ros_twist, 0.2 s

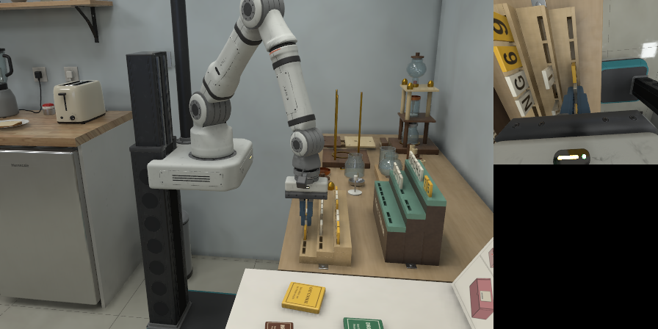R 395 -290 54, 1 0 -100, -100 0 -1, 5. Base. Camera 445 -1396 577, -18 93 -31, 98 18 -3

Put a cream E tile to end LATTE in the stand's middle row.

twist: {linear: {x: 0.010, y: 0.004, z: 0.153}, angular: {x: 0.00, y: 0.00, z: 0.00}}
gripper: {position: 0.000}
cmd_vel: {linear: {x: 0.000, y: 0.000}, angular: {z: 0.00}}
